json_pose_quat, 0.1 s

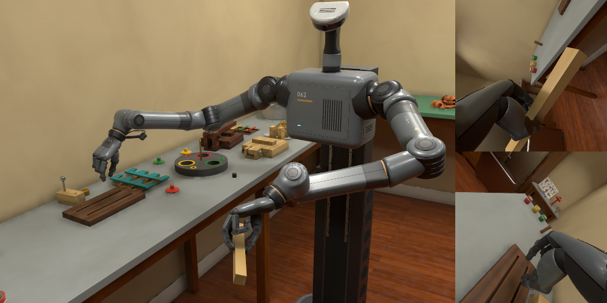R 582 -619 145, 9 -20 -98, 98 21 5, 16, tips 17 24 124, 25 69 125, 6 44 75, -13 40 66. L 699 83 145, 55 14 -82, -55 80 -23, 19, tips 18 -28 123, 25 -64 124, 6 -63 124, -14 -42 57. Base. Camera 1452 676 712, -73 -60 -31, -63 78 -4
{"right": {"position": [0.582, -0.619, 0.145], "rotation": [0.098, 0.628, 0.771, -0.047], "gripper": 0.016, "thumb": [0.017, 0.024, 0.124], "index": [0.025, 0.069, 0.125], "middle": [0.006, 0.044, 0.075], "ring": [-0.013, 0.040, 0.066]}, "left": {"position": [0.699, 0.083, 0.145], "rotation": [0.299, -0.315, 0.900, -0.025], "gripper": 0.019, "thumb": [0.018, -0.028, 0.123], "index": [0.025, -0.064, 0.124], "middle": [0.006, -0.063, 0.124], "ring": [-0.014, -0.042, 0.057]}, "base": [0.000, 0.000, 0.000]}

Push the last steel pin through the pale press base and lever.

{"right": {"position": [0.582, -0.619, 0.146], "thumb": [0.017, 0.023, 0.124], "middle": [0.006, 0.044, 0.074], "ring": [-0.013, 0.041, 0.066]}, "left": {"position": [0.698, 0.083, 0.146], "rotation": [0.299, -0.316, 0.900, -0.024], "gripper": 0.004, "thumb": [0.022, -0.059, 0.111], "index": [0.024, -0.048, 0.119], "middle": [0.006, -0.047, 0.116], "ring": [-0.013, -0.042, 0.057]}, "base": [0.053, -0.001, -0.054]}
